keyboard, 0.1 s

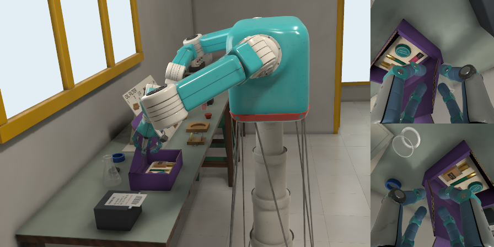R -136 513 1582, -33 93 -13, -14 -19 -97, 30, tips 0 -22 123, 21 0 123, 0 21 123, -22 0 123. L -178 513 1315, -27 93 25, -21 20 -96, 30, tips 0 22 123, 21 0 123, 0 -22 123, -21 0 123. Base. Camera 685, -3 31 95, 100 8 0

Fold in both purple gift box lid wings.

R> a2 f5 x1 L> a3 f6 w1
